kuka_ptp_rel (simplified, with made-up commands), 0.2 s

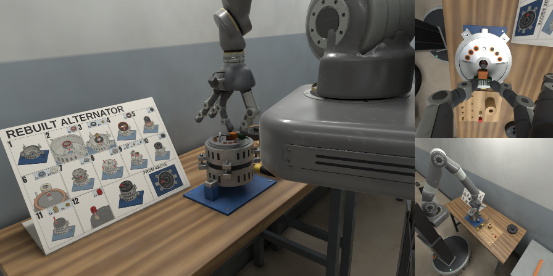R joints 35 22 -5 128 -5 34 -36, 377 -260 179, 0 0 -100, 97 -26 0, 26, tips 0 -26 176, 30 122 159, 0 24 178, -30 122 159. Torso joints 858. Base. Camera 21 530 433, 47 -82 -31, -88 -48 -7

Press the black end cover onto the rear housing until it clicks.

PTP_REL {A1 -0.11, A2 -0.39, A3 -0.06, A4 0.01, A5 -0.19, A6 0.43, A7 0.01}
GRIP(26.9)
